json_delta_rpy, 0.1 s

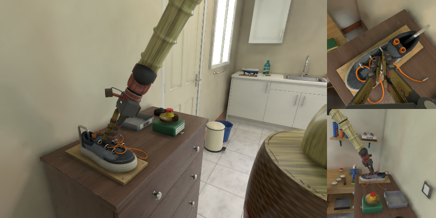R 670 -161 110, 48 15 -87, 56 -81 17, 4. Base. Camera 354 389 440, 18 -92 -33, -98 -20 1

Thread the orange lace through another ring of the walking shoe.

{"arm": {"position": {"x": 2.1, "y": 4.2, "z": 3.2}, "rotation": {"roll": 1.0, "pitch": -1.3, "yaw": 2.6}, "grip": 0.00}}
